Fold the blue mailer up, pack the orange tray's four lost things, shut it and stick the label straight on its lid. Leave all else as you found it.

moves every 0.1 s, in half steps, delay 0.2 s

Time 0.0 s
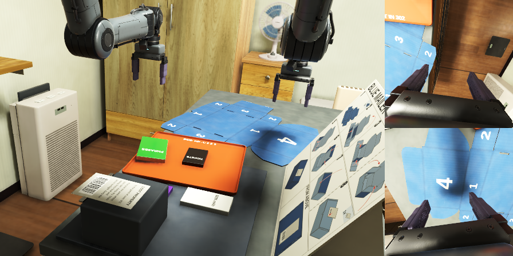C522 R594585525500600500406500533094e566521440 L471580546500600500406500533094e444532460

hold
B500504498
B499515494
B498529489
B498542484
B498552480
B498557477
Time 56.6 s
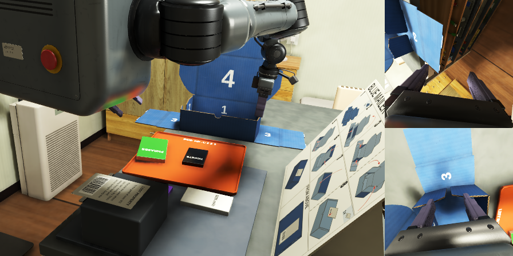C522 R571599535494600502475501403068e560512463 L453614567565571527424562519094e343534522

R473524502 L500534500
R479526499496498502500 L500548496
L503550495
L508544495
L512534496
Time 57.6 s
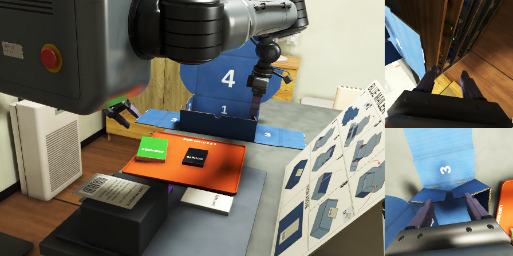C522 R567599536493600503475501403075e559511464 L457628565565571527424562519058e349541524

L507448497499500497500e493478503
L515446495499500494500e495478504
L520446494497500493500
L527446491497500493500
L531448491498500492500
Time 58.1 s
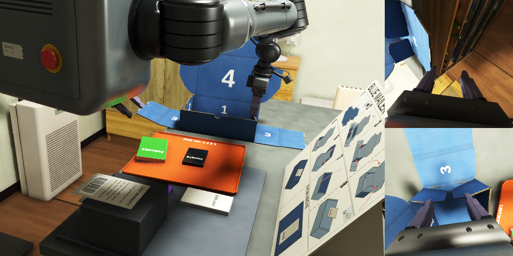C522 R567599536493600503475501403075e560511464 L459615565566570527425563519058e347536524

L535454489498500492500
L539456487498500492500
L542458486497500493500
L545458485497502493500
L550460484498502492500e527494517
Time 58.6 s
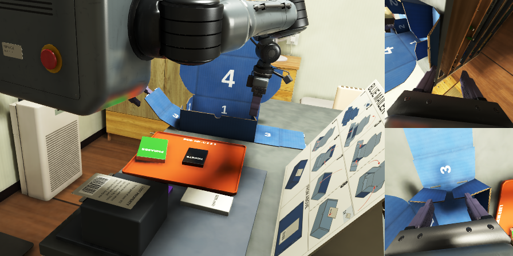C522 R567599536493600503475501403075e560511464 L468601563571566526430569518058e348534526

L554462482499500494500
L557468481499500497500
L559474481
L559482481
L561488482
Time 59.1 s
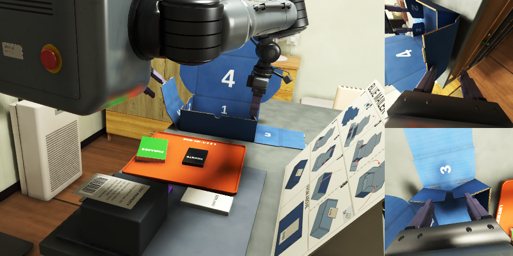C522 R567599536493600503475501403075e559511464 L482590559575562524434573517058e357533531

L561494482e561504519
L558500482e558502517
L550508484
L545514485
L535520489
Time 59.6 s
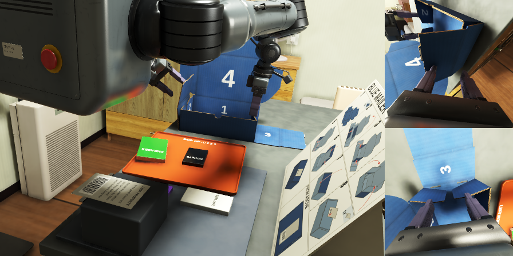C522 R567599536493600503475501403075e559511464 L499587554575562524434573517058e372534536

L527524491
L513520494
hold
hold
hold
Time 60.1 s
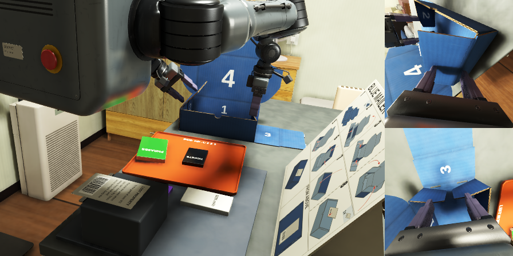C522 R567599536493600503475501403075e560511464 L509592552575562524434573517058e381538537

R498526492497500501497 L500512504501500506500
R496528491 L501520510503500514500
L503526511505500522500
L504530509508500529500
L505528503508500533500e570474509
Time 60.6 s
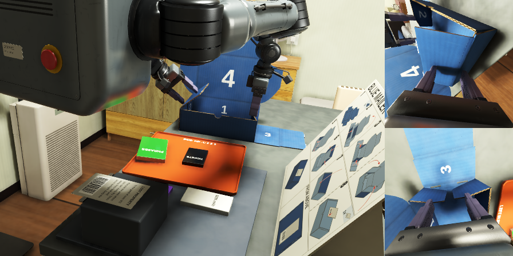C522 R567599537493600504475502403074e560511463 L509593553572564525431570518058e383538538

L503522499509498534500
L501518498509498534500e574486499
L502520497508500533500e575496493
L503520495508500533500e580494489
L503520495509500534500
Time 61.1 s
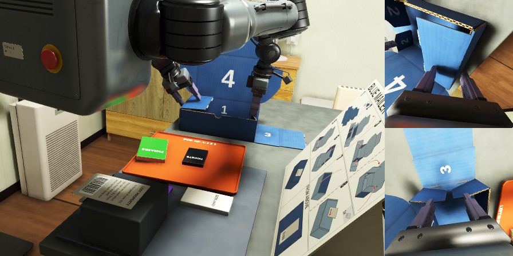C522 R567599536493600504475502403070e560511463 L511599554551580531414546522058e401533539

L503522495509500534500
L500522496508500533500
L499526494508500533500
L499530494508500533500e583484465
L499528497507500526500e571486466
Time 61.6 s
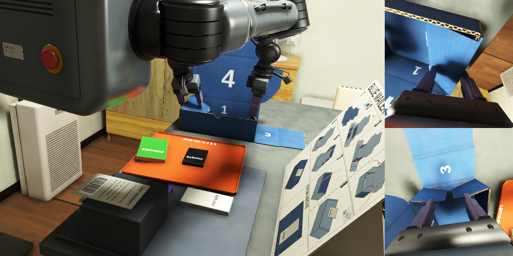C522 R567599536493600503475502403070e560512463 L512604554525589537405516525058e422530535

R498526492 L498524499505500518500
L495516497503500511500
hold
hold
L486508500500500500490
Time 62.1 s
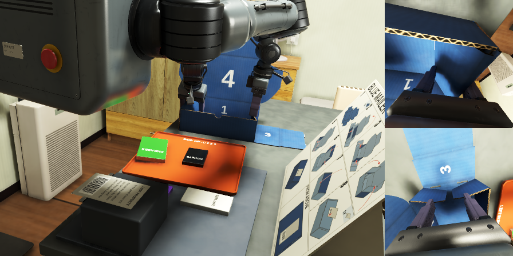C522 R567599536493600503475502403070e560511463 L512610554506591542403495525058e438528528

L475512503501500503490
L465512507501500503460
L468510506501500503460
L477506502499500502460
L488502500
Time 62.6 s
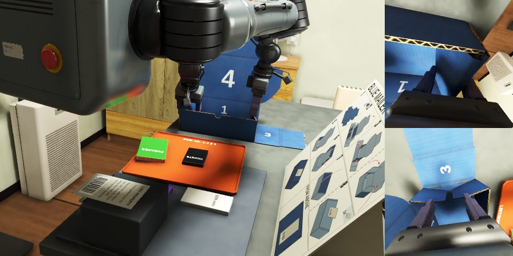C522 R567599536493600504475502403070e560511463 L508612555505590542403494525058e435529529

hold
L494500499
L491500499501500503460
L485502502501498503460
hold
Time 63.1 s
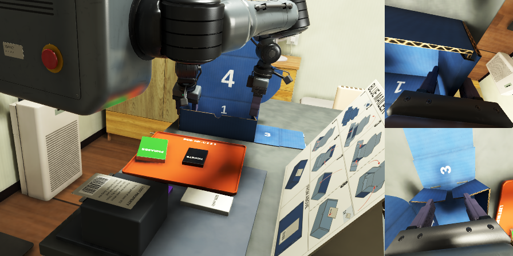C522 R567599536493600504475502403070e560511463 L507612555506591542403495526041e433529530

hold
L498502496501500506500
hold
hold
hold
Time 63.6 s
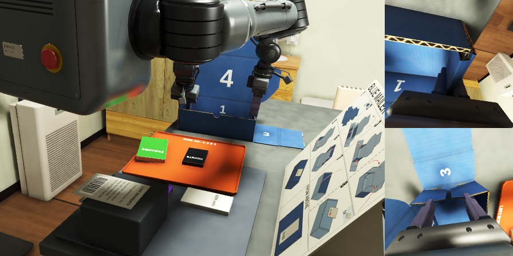C522 R567599536494600503475501403070e560511463 L506611555507591542403496525015e431529531

L497508498501500506504
L497512498
L495518497
L495524497
L495532497
L495538497501500506504
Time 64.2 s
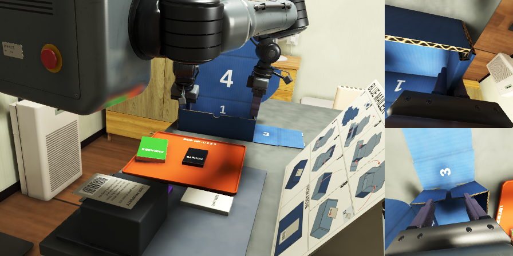C522 R567599536494600503475501403070e560511463 L506612555507591542403496525015e431530531

L495544497
L493546496500500507504
L492542495
L492540495
hold
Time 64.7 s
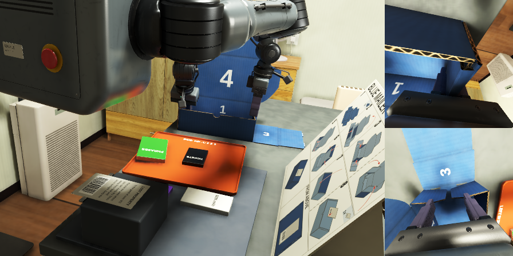C522 R567599536494600503475501403070e560511463 L506614556508590542403497525016e431531531

hold
hold
hold
R496522491 L494534494
R496504491497502501500 L497518493
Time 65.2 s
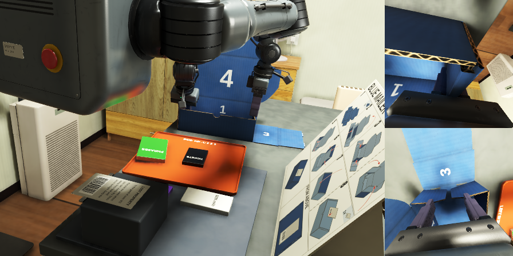C522 R567599536493600503475501403070e560512463 L506615556507591541403496525015e431532531

R501482487498506503500e500476496 L500504493501500503500
R516466479503522507500 L503502492500500500500
R533456474506540509500 L505502496498502499500
R542464470508546510500 L506502499498502499500
R543470473507546511500 L503502499498500499504
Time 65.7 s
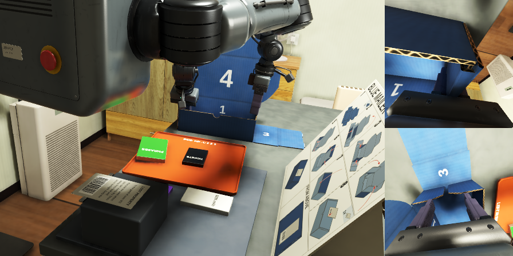C522 R568595534491600504468501405072e563508460 L506615555508591541403498524015e430532531

R543480473508548514500 L500502500498500496500
R546488475507548516500 L499502502497502493500
R550498477504546517500 L499502502496504491500
R549504481503544518500 L499502502496506488500e464498515
R552510481503544521500 L498502503496506488500
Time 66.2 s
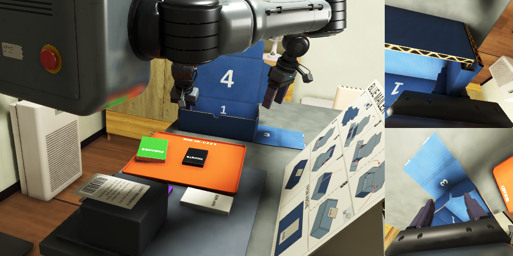C522 R580588526484597516429500429072e575508444 L506615555511591539403501526015e428532532

R554512482502544523500 L500502504497504489500
R556514483501544522500 L501502503497504489500
R555512485502544523500 L501502503496504491500
R556512483503544521500 L500502504498504492500
R558512482502544520500 L502502501497504493500
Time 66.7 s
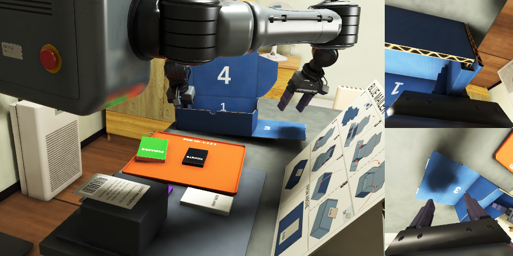C522 R595590522475593527408485465072e579514438 L506615555522591535405512530015e420532535

R557512484501544522500
R555514485502542523500
R556512486503544521500
R555512485502542520500e499512502
R546510487502534515500e497512508
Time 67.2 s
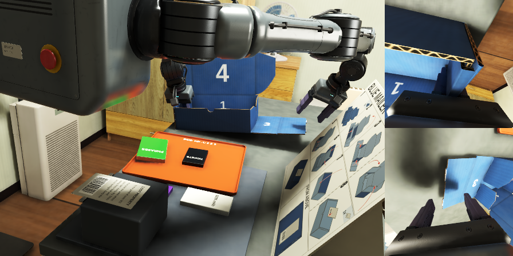C522 R610593517470586540406465504072e580519436 L506615556527590533407516532015e416533536

R534506491501524510500e494510510
R517504496500514507500
R504500500
hold
hold
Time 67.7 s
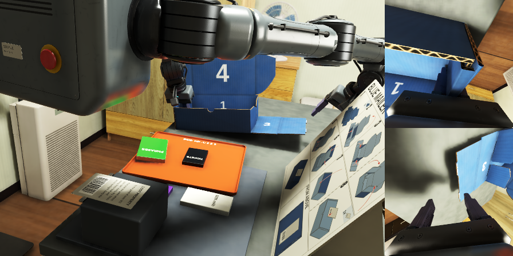C522 R621595514471582550417453529072e579522438 L506615556527590533407516532015e416533536

R497520498500500500495
R492540497
R492552497500500500495 L500502500
R496550500
R494546501
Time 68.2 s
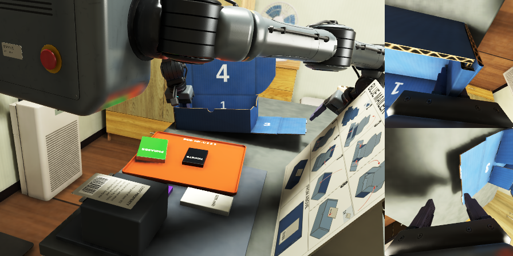C522 R620600514471582550417452529072e579525437 L506615556527590533407516532015e416533536

R491538504500500500495
R488522504
R485504505500500500495
R488478504
R489460503500500500497
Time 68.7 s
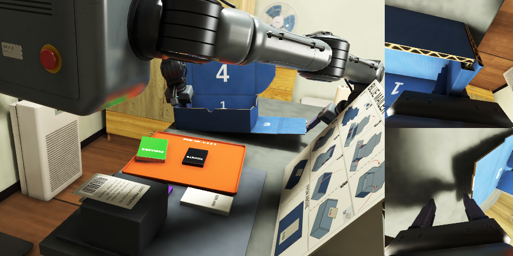C522 R617610515471582550417452529061e578531438 L506615556527590533407516532015e416533536

R489452503
R482452505501500503500
R479456508502500508500
R475462510504498512500 L500502500501500503500
R471474512506498513500 L502502501503500507500
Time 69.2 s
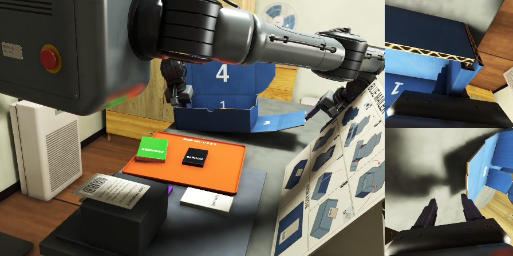C522 R614599516470581550418451529058e582528430 L506615556527590533407516532015e416533536

R469484511505500515500 L503502499503500507500
R468492510505500518500 L503502499503500507500
R465496511505500518500 L503502499504500509500
R463498510505500518500 L504502498505500510500
R462496512507500519500 L504502498504500512500
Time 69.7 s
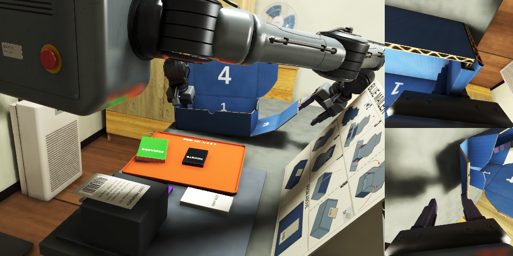C522 R606593519459573554425439526058e582527430 L506615556522591535406510533015e419532535

R455494515508500517500 L504502498504500512500
R453492515506500513500 L504502498505500510500
R447484516505502508500
R441478519
R438480520503502499500
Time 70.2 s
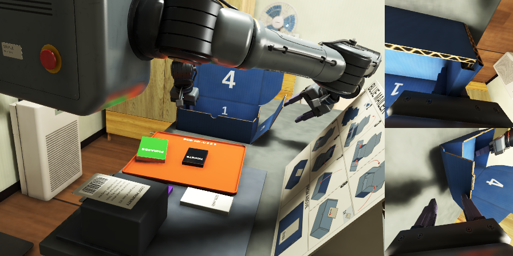C522 R594591523449564558435427523059e582532426 L507615556512592538406499533015e428531532

R438486523503502499500
R441494519e498514480
R441498519502502501500e500512486
R447506516503502499500
R455514515
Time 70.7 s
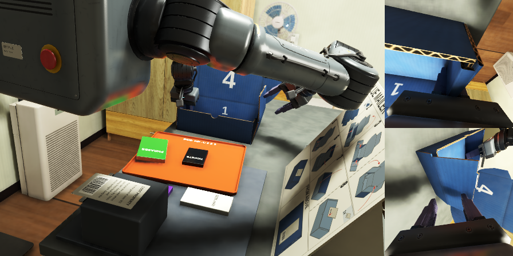C522 R577587528450562560436427523059e583538418 L507615556513592538406499533015e428531532

R464522513
R470526510500502500500
R482518505
hold
hold
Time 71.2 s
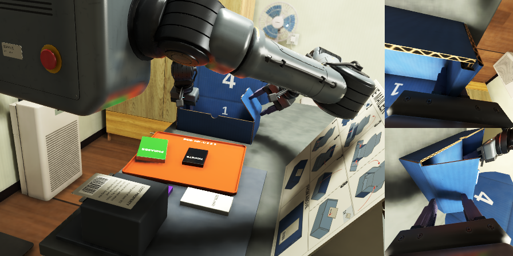C522 R567591532451562562436427523059e582543416 L507615556512592538406499533015e428531532

R502512504499498494500
R506522509496500488500
R505528510492500479500
R502528508490500470500
R499524506488500466500
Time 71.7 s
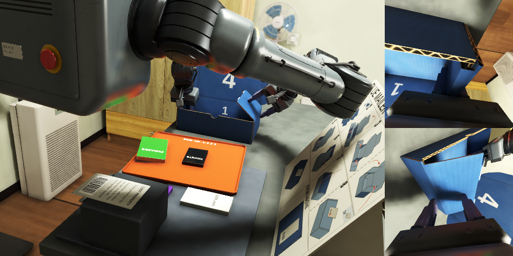C522 R567594533455566560432431524059e582543418 L507615556512592538406499533015e428531532

R495522504487502468500
R494518501489502469500
R494518501490500468500 L500502500502500501500
R493518503488500466500
R494518501487500468500
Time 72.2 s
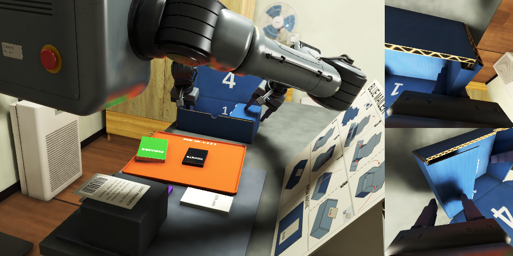C522 R567600534477582553415456530059e581541423 L507615556512592538406499533015e428531532

R494518501489500469500
R496522500489500469500
R496526500487500468500
R497528501489500469500e484492540
R500526500490500475500e486498529
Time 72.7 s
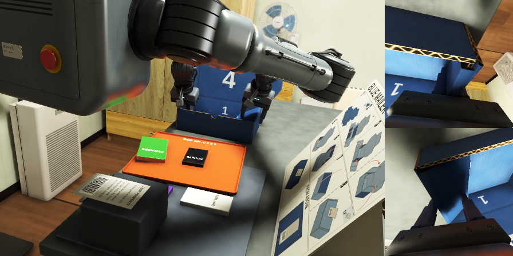C522 R565605535503590544407487533059e579540431 L507615556512592538406499533015e428531532

R501522498493500481500e488502523
R499516497
hold
hold
R500502500500500500497
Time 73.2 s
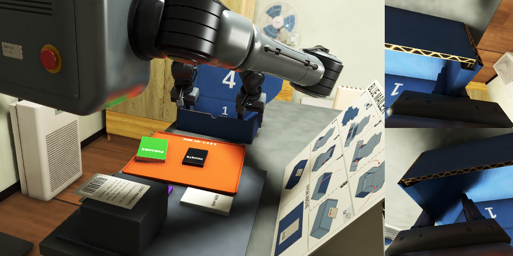C522 R565610535518591538406505533059e575539439 L507615556512592538406499533015e428531532

R501502498500500500490
R512506496
R522508491499500497500
R531508489
R531508489499500497500
R519504493498500499460
R509502496498500499460
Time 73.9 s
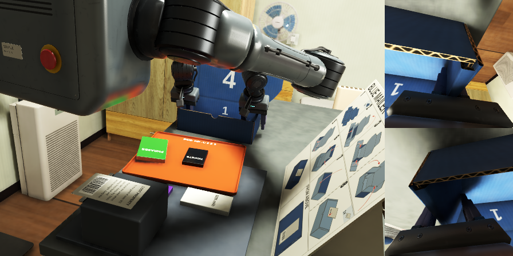C522 R569612534519590538406506533050e576540437 L507615556512592538406499533015e429531532

R512500496499502497463
hold
hold
hold
hold
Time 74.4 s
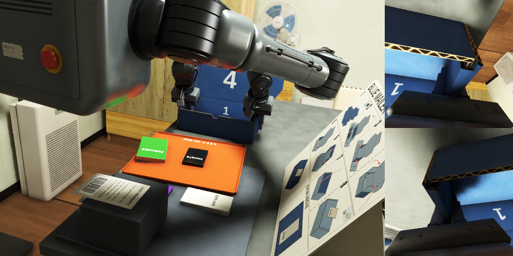C522 R571611533518591539406504533015e577540435 L508615556513592538406499533015e429531532

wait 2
R504506498497502493504
R504510498
R504518498
R505524496
R505532496
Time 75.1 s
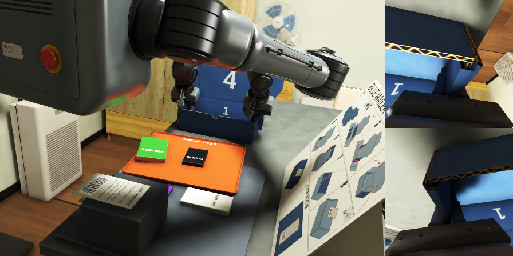C522 R571611533517591539406504533015e577540435 L508615556513592538406499533015e429531532

R505538496499500494504
R505544496
R504548493496502495504
R505546492
R505542492
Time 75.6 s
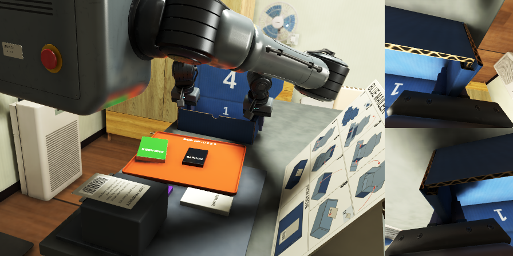C522 R571613533518590540406504533017e577541435 L508615556513592538406499533015e429531532

hold
hold
hold
hold
hold
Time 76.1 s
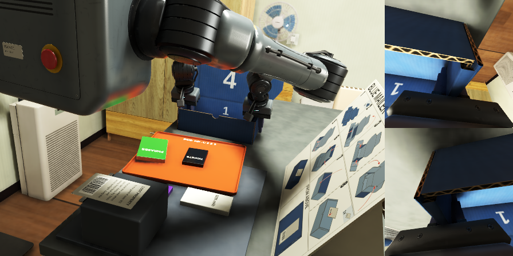C522 R571615534518590539406504533016e576541435 L508615556513591538406499533015e429531532

L497502498500500500500
hold
hold
hold
hold
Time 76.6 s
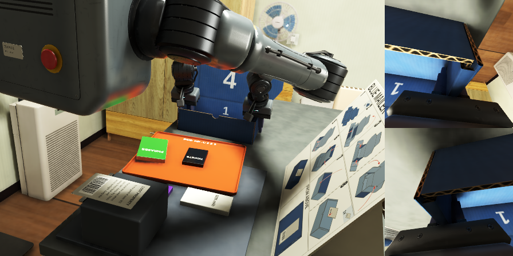C522 R571615534518590539406504533016e576541435 L508615556513592538406500533015e428531532

L497502498500500500500
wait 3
R501518491497500498524 L497502498500500500525
R499502490499500502500
R498498492
R500498496 L498502499
hold
hold
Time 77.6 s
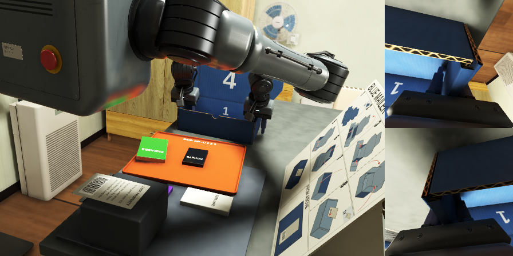C522 R571614532516591538406503533039e577541434 L508615555513592538406500533036e428531532

hold
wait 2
R500498500 L500498500
R500488500e500486500 L500488500e501486498
R500472500e500470500 L500472500e501470498
R500460500e500458500 L502458501e501458498
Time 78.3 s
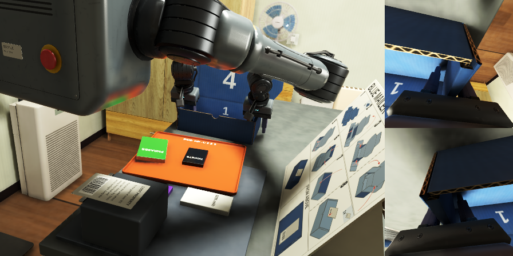C522 R571614532517591539406504533040e577541434 L508614555513592538406500533040e428531532

R500452500e500454500 L502450501e500454500
R500446500e502452501 L500446500e500452500
R500452500e502456501 L500452500e500456500
R500460500e500460500 L500460500e500460500
R500460500e500460500 L500460500e501460498
